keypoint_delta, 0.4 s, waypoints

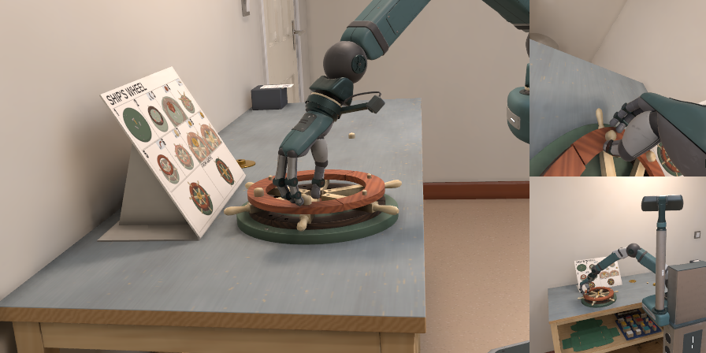R 45 340 1170, 1 100 0, -83 0 -56, 25, tips 15 26 125, 24 66 125, 6 66 125. Base. Camera 417, -2 25 97, 100 7 0

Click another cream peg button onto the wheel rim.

R495486497496501497504501502t501501500i500500500m500499500
